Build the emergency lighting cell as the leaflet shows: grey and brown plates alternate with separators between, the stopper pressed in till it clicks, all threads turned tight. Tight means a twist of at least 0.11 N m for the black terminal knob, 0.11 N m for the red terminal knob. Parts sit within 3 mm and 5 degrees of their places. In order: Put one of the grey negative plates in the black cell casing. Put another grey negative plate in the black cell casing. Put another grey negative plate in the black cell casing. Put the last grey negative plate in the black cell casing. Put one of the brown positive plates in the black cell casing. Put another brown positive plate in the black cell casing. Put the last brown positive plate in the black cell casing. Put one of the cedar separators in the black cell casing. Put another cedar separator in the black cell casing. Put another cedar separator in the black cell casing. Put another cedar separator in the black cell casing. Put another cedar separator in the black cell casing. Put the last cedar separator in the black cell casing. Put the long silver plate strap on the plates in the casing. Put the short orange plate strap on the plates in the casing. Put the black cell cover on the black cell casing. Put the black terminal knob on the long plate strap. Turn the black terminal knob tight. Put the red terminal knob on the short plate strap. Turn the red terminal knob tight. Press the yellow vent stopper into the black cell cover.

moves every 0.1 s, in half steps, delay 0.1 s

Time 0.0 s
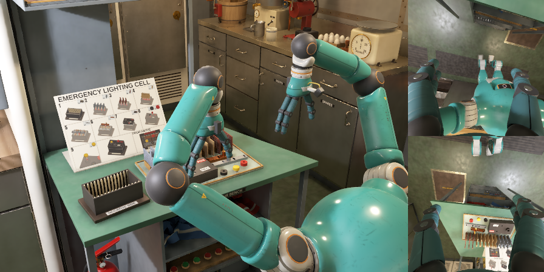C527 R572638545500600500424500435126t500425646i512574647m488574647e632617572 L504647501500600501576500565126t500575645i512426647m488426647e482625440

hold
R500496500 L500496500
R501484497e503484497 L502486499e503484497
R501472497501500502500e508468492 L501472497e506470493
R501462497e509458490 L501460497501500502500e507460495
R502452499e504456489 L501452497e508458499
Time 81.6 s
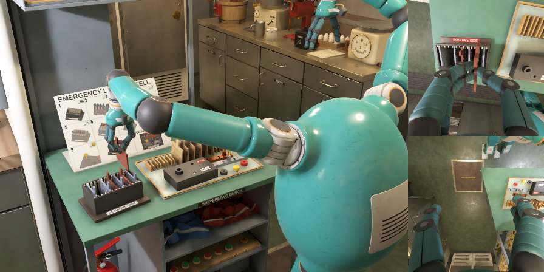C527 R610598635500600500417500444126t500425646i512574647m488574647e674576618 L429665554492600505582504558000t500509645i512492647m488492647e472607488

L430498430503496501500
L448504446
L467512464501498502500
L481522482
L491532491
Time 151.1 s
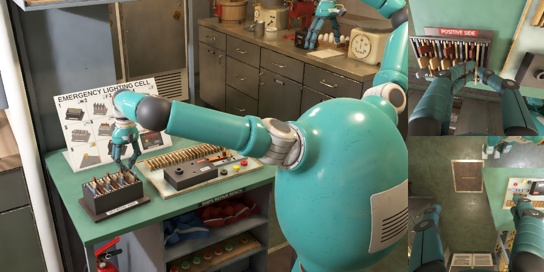C527 R610598635500600500417500444126t500425646i512574647m488574647e674577619 L435683556495600497580506559000t500509645i512493647m488492647e471608492

L502516499
hold
hold
hold
hold
Lt500495498i500505498m500504499
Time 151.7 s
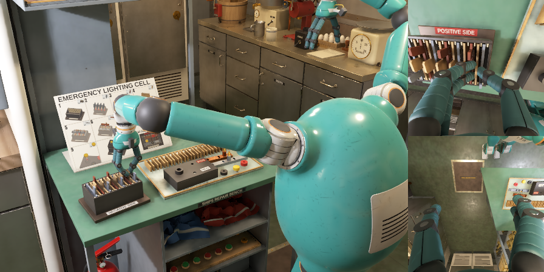C527 R610598635500600500417500445126t500425646i512574647m488574647e674577619 L435686555494600498580506559000t500509645i512493647m488492647e470609493

Lt500501500i500501500m500501500
Lt500502500i500498500m500499500
Lt500503500i500497500m500497500
Lt500503500i500496500m500496500
Lt500504500i500495500m500495500
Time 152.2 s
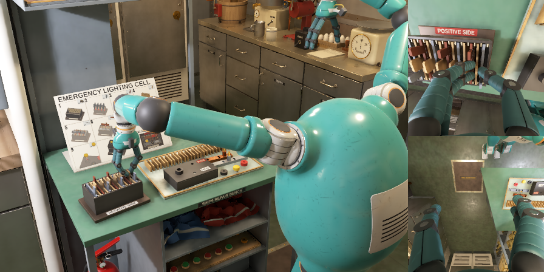C527 R610598635500600500417500445126t500425646i512574647m488574647e674577619 L435686555494600498580506559004t500512645i512490647m488491647e470609493

Lt500502500m500495500
Lt500501500m500495500
L497502499i500497500m500495500
hold
L497492499i500497500m500495501
L497476499m500494502
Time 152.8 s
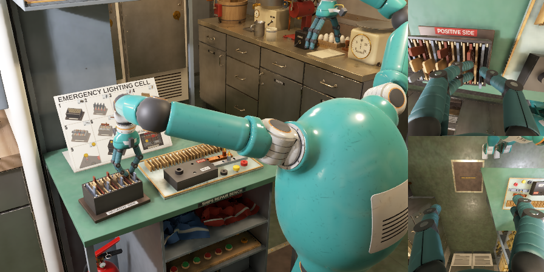C527 R610598635500600500417500445126t500425646i512574647m488574647e674577619 L435686556494600498580506559010t500515646i512487646m488488645e470609493

L506454504500502500500i500499500
L518436512500504500500m500501500
L539442524500516500500t500504500i500497500m500499500
L562466536499536498500
L578488548501550497500t500504500e504484518
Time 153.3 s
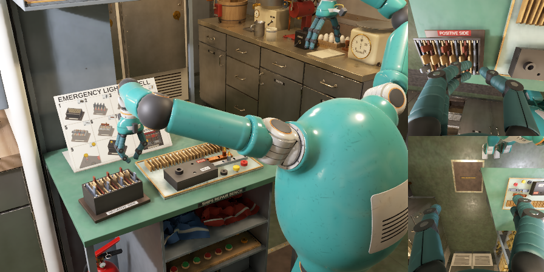C527 R610598634500600500417500444126t500425646i512574647m488574647e674577619 L441673559494600498585506552016t500516646i512484646m488483647e472606492

L590502554501554497500e502486525
L598508557500554496500e501488537
L599512557498554496500e500492544
L596508558501554497500e501492548
L596508558501554497500e505490555
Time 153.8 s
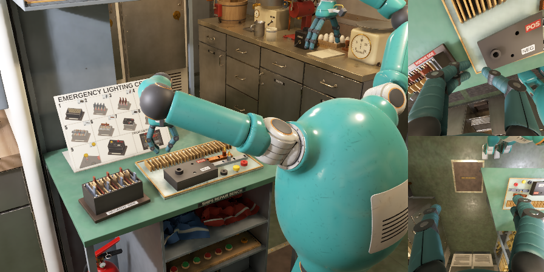C527 R610598635500600500417500445126t500425646i512574647m488574647e674577619 L466674574496600501600504503020t500519646i512482647m488482647e472603500

L598512557498556496500e507492565
L598510557498556496500e509494570
L596512558498554496500e513496573
L596512558501554497500e517500578
L597506560501554497500e524498579
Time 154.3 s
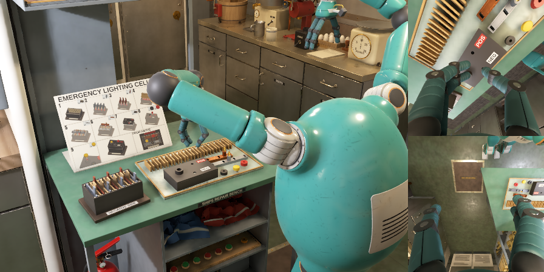C527 R610598635500600500417500445126t500425646i512574647m488574647e674577619 L492677590498600501588502453020t500519646i512482647m488482647e474601518

L598510557498554496500e529502586
L595512556499552498500
L590516554499552498500
L575524546499544498500
L552536529499530498500
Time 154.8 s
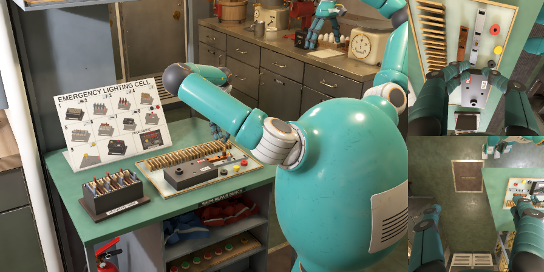C527 R610598635500600500417500445126t500425646i512574647m488574647e674576619 L518680606500600500555500416020t500519646i512482647m488482647e483602541

L529548516502516499500
L512556508502506499500
L503550503e502520514
L500528500
L500510500
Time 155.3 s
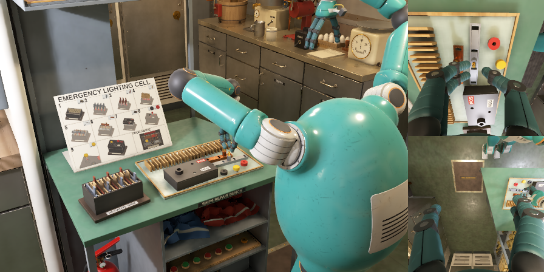C527 R610598635500600500417500444126t500425646i512574647m488574647e674577619 L524692609500600500546500411020t500519646i512482647m488482647e486609550

hold
L499502498
L500502500
hold
hold
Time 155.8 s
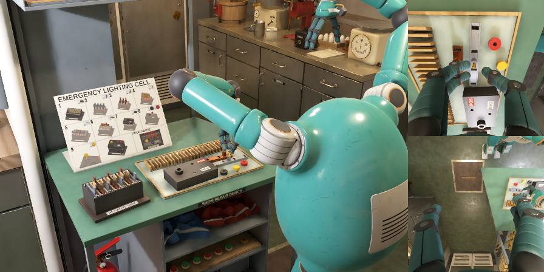C527 R610598635500600500417500445126t500425646i512574647m488574647e674577619 L524693609500600500546500411020t500519646i512482647m488482647e486609550

hold
L501508502
L502518504500498500500
L502530504
L499536503
L500532500
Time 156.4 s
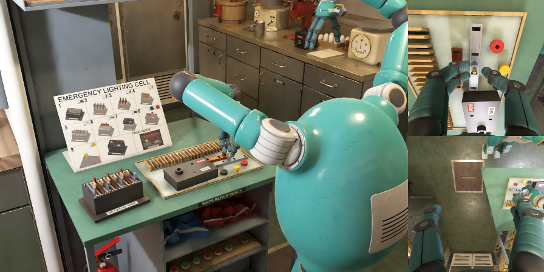C527 R610598635500600500417500445126t500425646i512574647m488574647e674577619 L524698610500600500546500411020t500519646i512482647m488482647e486611552

L500522500t500495500i500504500m500505500
L500510500i500505500m500506500
L500506500t500495500i500505500m500506500
Lt500495500i500505500m500506500
Lt500495500i500505500m500501499
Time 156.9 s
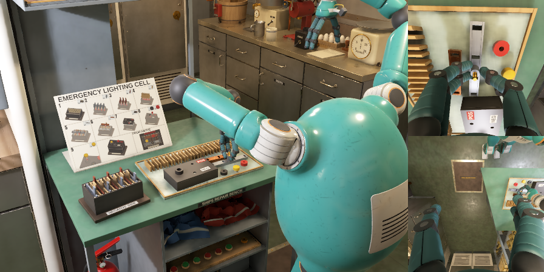C527 R610598635500600500417500444126t500425646i512574647m488574647e674577619 L524702610500600500546500411011t500514646i512486647m488487647e486614553

Lt500500499i500505500
Lt500500499i500505500
Li500505500
Lt500496499i500502499m500503499
Lt500489496i500506497m500508497
L500498500t500485494i500508496m500511496
L500492500i500508496
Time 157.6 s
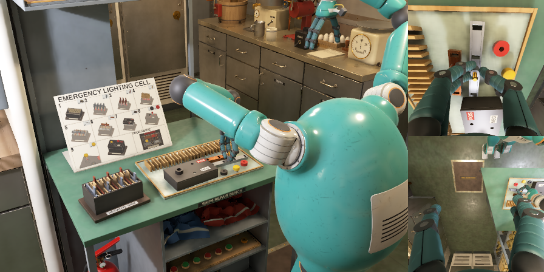C527 R610598635500600500417500445126t500425646i512574647m488574647e674577619 L524703610500600500546500411006t500513645i512493647m488487647e486615553

L500484500m500512495
L500476500t500487494i500507497m500514494
L500474500t500485493i500507497m500516493
L501480502t500483492i500508497m500518493
Lt500483491i500506497m500519492
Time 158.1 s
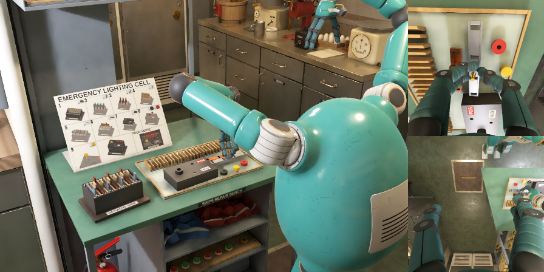C527 R610598635500600500417500444126t500425646i512574647m488574647e674577619 L524699609500600500546500411001t500510645i512497644m488487647e486613552

L500496500i500504498m500521491
Li500503499m500522490
L500494500
L500480500
L500460500
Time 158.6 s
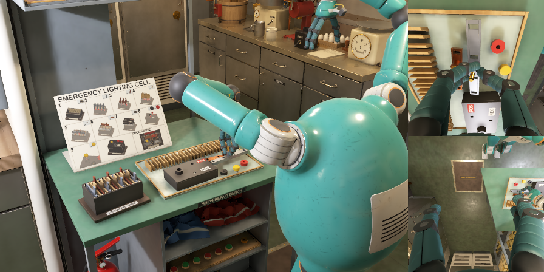C527 R610598635500600500417500445126t500425646i512574647m488574647e674577619 L524698610500600500546500411000t500509644i512499644m488486647e486612552

L500430500e505460487
L498404501e506448480
L490394493e502450471
L477402484500492500500i500502500e496456460
L456430469500460500500e485464447
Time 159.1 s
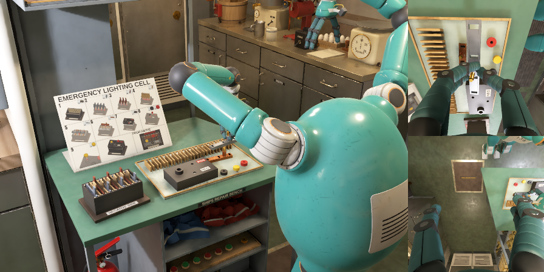C527 R610598635500600500417500445126t500425646i512574647m488574647e674577619 L523678609500600500546500411000t500509644i512499644m488486647e486602547

L435460457498428501500m500523489e476474436
L419482446498412501500e469484426
L412492439500408500500e468492418
L407498434500408500500e471498414
L407496434498410501500e478496416
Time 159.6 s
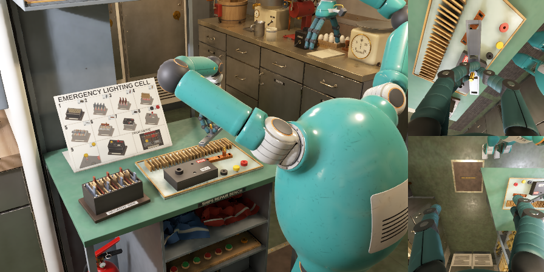C527 R610598635500600500417500445126t500425646i512574647m488574647e674577619 L505668597500600500590500456000t500509644i512499644m488486647e480596528

L408498436498410501500e482500420
L408500436498408501500e485506421
L406496436499408503500i500501500e489508426
L406494436499410503500e493510429
L407500434498410501500e493516435
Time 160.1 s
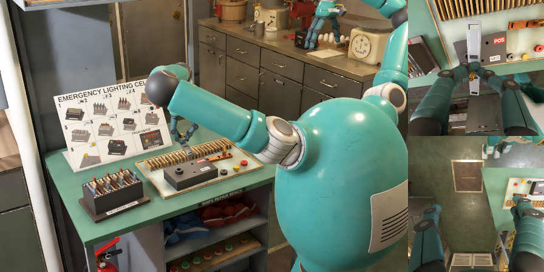C527 R610598635500600500417500444126t500425646i512574647m488574647e674576618 L480668579501600501592499539000t500509644i512499645m488486647e475597506

L408496436501408502500e497516438
L408496436499408503500m500524488e500512445
L408498436498410501500e501512453
L406498436499410503500e500514461
L408498436499410503500e501514469
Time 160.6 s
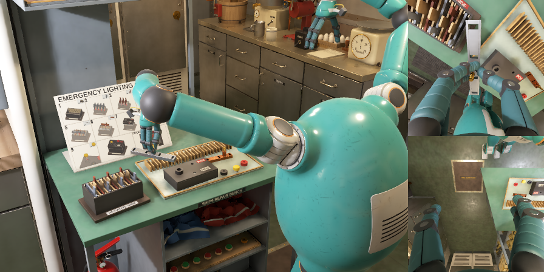C527 R610598634500600500417500445126t500425646i512574647m488574647e674576619 L454668561501600501530499595000t500509644i512499645m488486647e474601490

L408496436501410502500t500484492i500499500e502510475
L412496439500414500500
L430500450498428501500
L452506465499444503500
L472518482499470503500
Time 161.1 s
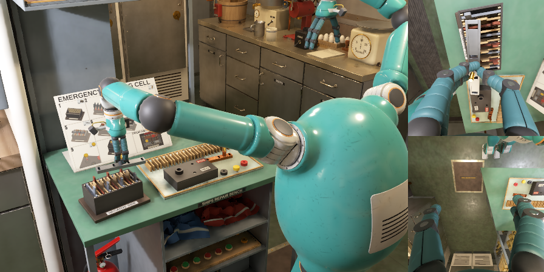C527 R610598634500600500417500444126t500425646i512574647m488574647e674577619 L431669544501600501453500588000t500509644i512499644m488486647e474604484

L488526492
L497522497500500500500
L500512500500500500500m500525487
hold
hold
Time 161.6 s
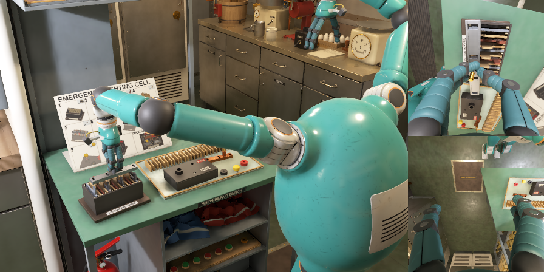C527 R610598635500600500417500445126t500425646i512574647m488574647e674577619 L427674541500600500441499581000t500508644i512499644m488486647e473606484

hold
hold
L500498500i500499501
hold
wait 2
L500500500498504495500
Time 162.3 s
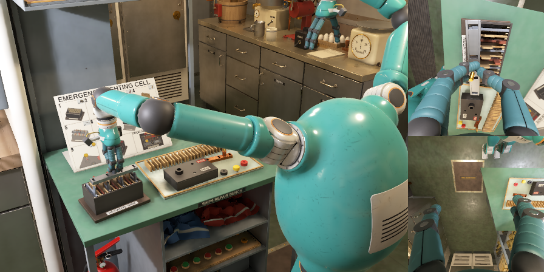C527 R610598635500600500417500445126t500425646i512574647m488574647e674577619 L427675542500600500441499581000t500509644i512499645m488486647e473606484

L497502499496506491500
L496506500494508487500i500498501
L496506500493508488500
L498508501495506493500
L500508500498502496500
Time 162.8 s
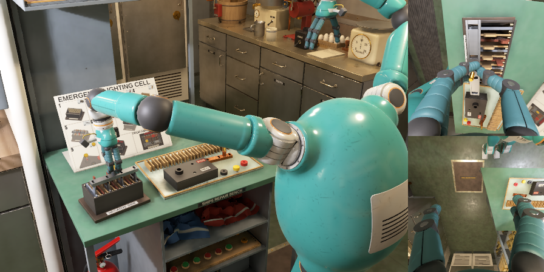C527 R610598635500600500417500445126t500425646i512574647m488574647e674577619 L426676541508600496446508584000t500509644i512499645m488486647e472606490

L499506498m500526486
L500504500
hold
L503498503
L503498503
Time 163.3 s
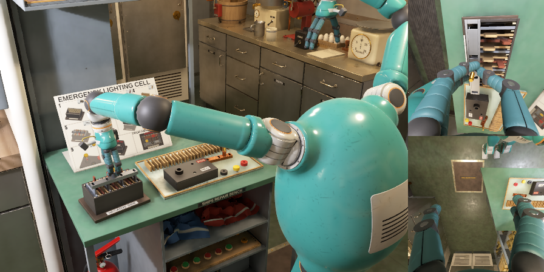C527 R610598635500600500417500444126t500425646i512574647m488574647e674577619 L426678541509599495447509584000t500509644i512499645m488486647e471607491

L503498501
hold
L497498497
L496498495i500497502m500525487
L496498495
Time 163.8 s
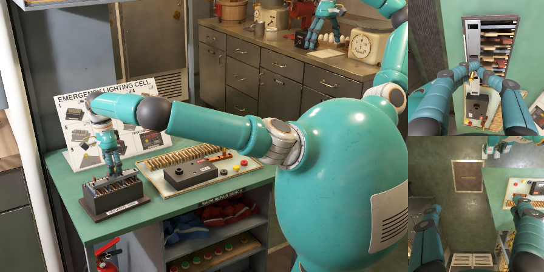C527 R610598635500600500417500445126t500425646i512574647m488574647e674577619 L426679541509599495447509584000t500509644i512499645m488486647e471607491

hold
L501498502i500498501m500523488
L503498503
L505500502m500525487
hold
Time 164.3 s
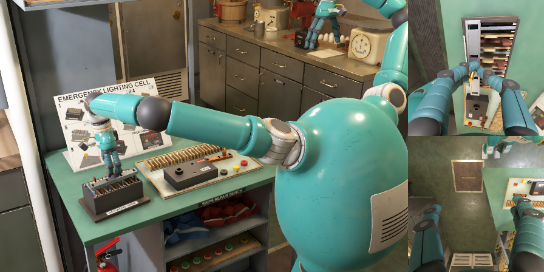C527 R610598635500600500417500445126t500425646i512574647m488574647e674577619 L426679541509599495447509584000t500509644i512499645m488486647e471607491

L500500500
hold
hold
L500496500
hold
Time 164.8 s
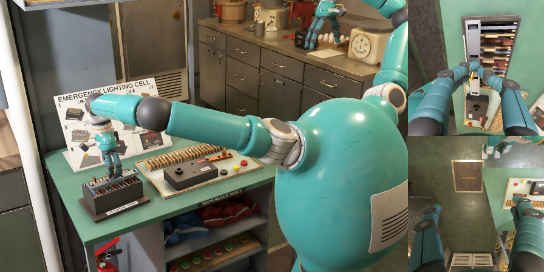C527 R610598635500600500417500445126t500425646i512574647m488574647e674577619 L426679541509599495447509584000t500509644i512499645m488486647e471608491

hold
L500504500
L500512500
L501518502
L501518502
L502512499
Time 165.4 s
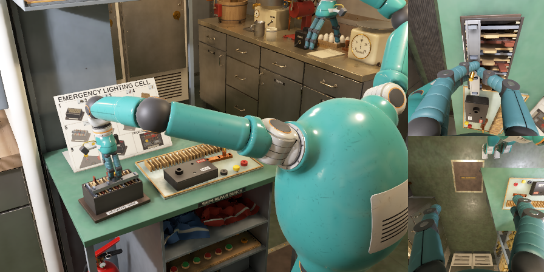C527 R610598635500600500417500445126t500425646i512574647m488574647e674577619 L426683541509599495447509584000t500509644i512499645m488486647e471608492

L502508499
hold
hold
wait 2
L500502500t500492497i500499501m500513495
Lt500501500i500501500m500501500
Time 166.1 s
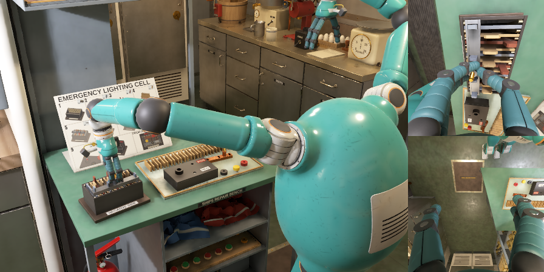C527 R610598635500600500417500445126t500425646i512574647m488574647e674577619 L426684541509599495447509584000t500509645i512499645m488486647e471609492

Lt500502500i500498500m500499500
Lt500503500i500496500m500498500
Lt500503499i500495500m500497499
L500500500t500507500i500486501m500495499
Lt500507501i500483502
Li500482502
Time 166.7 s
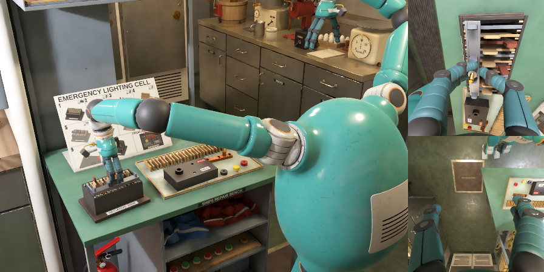C527 R610598635500600500417500445126t500425646i512574647m488574647e674577619 L426685541509599495447509584011t500515644i512492645m488481647e470609492

Lt500502501i500486502m500501500
Li500497501m500504500
L500492500i500503500
L500476500i500505500
L502456504
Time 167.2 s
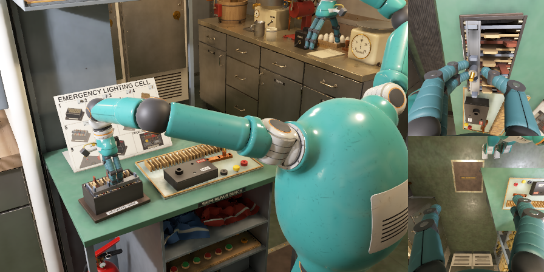C527 R610598635500600500417500444126t500425646i512574647m488574647e674577619 L426683541509599495447509584020t500518646i512480647m488482647e471609492

L505438507i500502500
L521444519t500506500i500495500m500494500
L544470535501502502500i500494500
L562492551501504502500
L574502563501504502500
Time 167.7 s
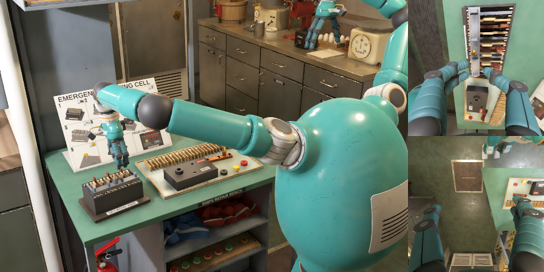C527 R610598635500600500417500445126t500425646i512574647m488574647e674577619 L433672547508600496447508585028t500523646i512478647m488478647e472605491

L582506571501504502500t500501500
L584508570
L584508570500504500500e503484540
L585508569501504502500e504482549
L583508568501504502500e505486550
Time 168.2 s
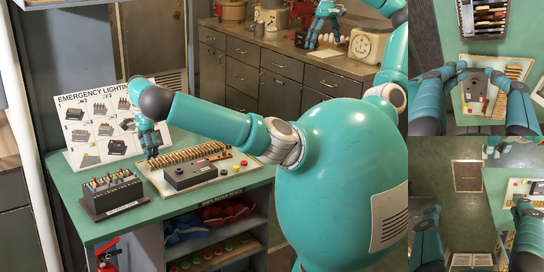C527 R610598635500600500417500445126t500425646i512574647m488574647e674577619 L455674566506600495451507587031t500524646i512476647m488477647e472602498

L583508568e507486556
L583510568502504499500e510486561
L584508570503504501500
L584510570501504502500
L584506570
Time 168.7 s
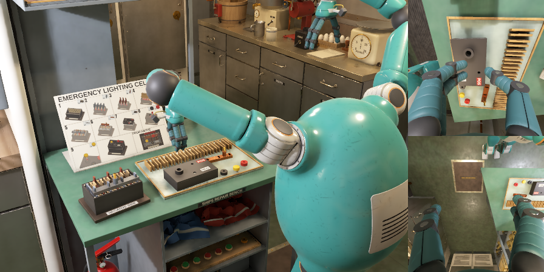C527 R610598635500600500417500445126t500425646i512574647m488574647e674577619 L478676585504600496453506588031t500524646i512476647m488477647e475599514

L583508568503504501500
L581508569503504501500e532492578
L582508571501504502500
L584508570501504502500
L579514566503504501500
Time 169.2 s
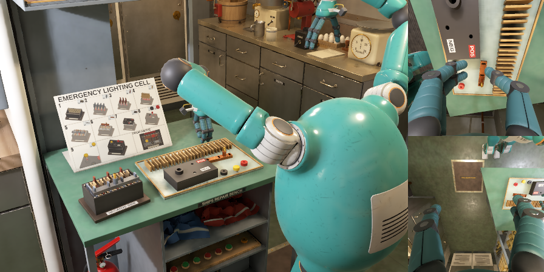C527 R610598634500600500417500444126t500425646i512574647m488574647e674576618 L500678604502600496456504590031t500524646i512476647m488477647e482597535

L572516560503502501500
L559526548501502502500
L539538533
L521546517
L507552506
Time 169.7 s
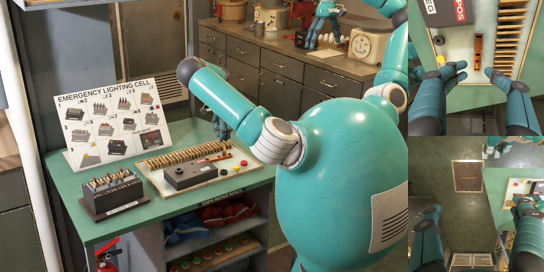C527 R610598635500600500417500445126t500425646i512574647m488574647e674576618 L516685617501600497458503591031t500524646i512476647m488477647e492601553

L503544501
L500526500
L500510500
hold
hold
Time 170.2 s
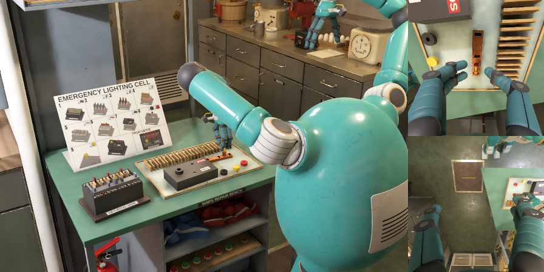C527 R610598635500600500417500444126t500425646i512574647m488574647e674576618 L516693618501600497458503591031t500524646i512476647m488477647e492605555

hold
hold
L500500500
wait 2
L500514500e502500505
L500530500
L502544499
L500546500
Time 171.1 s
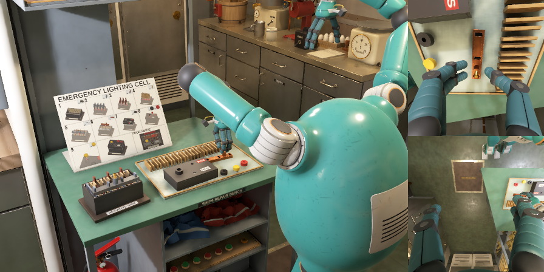C527 R610598635500600500417500445126t500425646i512574647m488574647e674577619 L516698618501600497458503591031t500524646i512476647m488477647e492607557

L500544500
L500532500t500495500i500505500m500505500
L500518500t500494500m500506500
L500508500i500505500
Lt500494500i500506500m500506500
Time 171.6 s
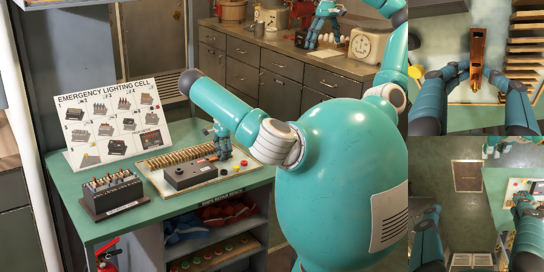C527 R610598635500600500417500445126t500425646i512574647m488574647e674577619 L516706618501600497458503591023t500520646i512480647m488481647e492612559

Lt500494500i500506500m500501500
L501502497500500500500t500494498i500504498m500505498
L501504497t500483492i500513494m500514494
Lt500472485i500521490m500522490
L499502498t500469483i500524489m500524489
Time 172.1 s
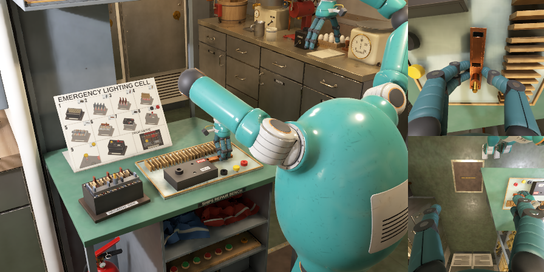C527 R610598635500600500417500445126t500425646i512574647m488574647e674577619 L516706618501600498458502591018t500518645i512483646m488483646e492612559

L499494498m500524489
L499486498
L501478502t500471484
L501474502
L500482500
